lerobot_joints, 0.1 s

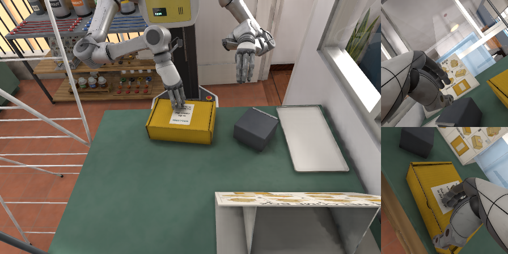R joints 63 25 -59 109 44 -91 58, 608 50 96, -9 -8 -99, 89 44 -12, 73, tips 11 6 133, 25 95 135, 6 96 135, -12 97 131. L joints 9 40 -13 133 0 -53 42, 618 300 177, 70 -8 -71, -70 7 -71, 22, tips 15 -32 134, 25 -69 135, 7 -69 135, -11 -70 131. Torso joints 633. Base. Camera 1301 173 690, -66 -7 -75, -3 100 -7
{"right_j1.pos": 63.5, "right_j2.pos": 25.3, "right_j3.pos": -59.3, "right_j4.pos": 109.3, "right_j5.pos": 43.7, "right_j6.pos": -90.7, "right_j7.pos": 57.7, "right_grip.pos": 71, "right_thumb_x.pos": 11.3, "right_thumb_y.pos": 5.7, "right_thumb_z.pos": 133.4, "right_index_x.pos": 25.2, "right_index_y.pos": 94.7, "right_index_z.pos": 135.1, "right_middle_x.pos": 6.3, "right_middle_y.pos": 95.9, "right_middle_z.pos": 135.0, "right_ring_x.pos": -11.8, "right_ring_y.pos": 97.2, "right_ring_z.pos": 131.4, "left_j1.pos": 8.7, "left_j2.pos": 40.4, "left_j3.pos": -13.3, "left_j4.pos": 132.9, "left_j5.pos": 0.2, "left_j6.pos": -52.7, "left_j7.pos": 41.7, "left_grip.pos": 21, "left_thumb_x.pos": 15.4, "left_thumb_y.pos": -31.5, "left_thumb_z.pos": 134.1, "left_index_x.pos": 25.2, "left_index_y.pos": -69.3, "left_index_z.pos": 135.2, "left_middle_x.pos": 6.6, "left_middle_y.pos": -69.3, "left_middle_z.pos": 135.1, "left_ring_x.pos": -11.3, "left_ring_y.pos": -70.0, "left_ring_z.pos": 131.3, "t1.pos": 633.4, "forward.pos": 0.0, "left.pos": 0.0, "turn_left.pos": 0.0}

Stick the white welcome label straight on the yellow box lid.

{"right_j1.pos": 64.5, "right_j2.pos": 22.7, "right_j3.pos": -60.1, "right_j4.pos": 106.9, "right_j5.pos": 44.1, "right_j6.pos": -92.0, "right_j7.pos": 59.0, "right_grip.pos": 70, "right_thumb_x.pos": 11.4, "right_thumb_y.pos": 6.7, "right_thumb_z.pos": 133.9, "right_index_x.pos": 26.0, "right_index_y.pos": 92.0, "right_index_z.pos": 135.4, "right_middle_x.pos": 6.7, "right_middle_y.pos": 96.1, "right_middle_z.pos": 135.4, "right_ring_x.pos": -11.8, "right_ring_y.pos": 97.3, "right_ring_z.pos": 131.4, "left_j1.pos": 8.8, "left_j2.pos": 40.3, "left_j3.pos": -13.3, "left_j4.pos": 132.7, "left_j5.pos": 0.2, "left_j6.pos": -52.7, "left_j7.pos": 41.8, "left_grip.pos": 21, "left_thumb_x.pos": 15.1, "left_thumb_y.pos": -31.2, "left_thumb_z.pos": 133.9, "left_index_x.pos": 25.2, "left_index_y.pos": -69.3, "left_index_z.pos": 135.1, "left_middle_x.pos": 6.6, "left_middle_y.pos": -69.3, "left_middle_z.pos": 135.1, "left_ring_x.pos": -11.3, "left_ring_y.pos": -70.1, "left_ring_z.pos": 131.3, "t1.pos": 633.0, "forward.pos": 0.0, "left.pos": 0.0, "turn_left.pos": 0.0}
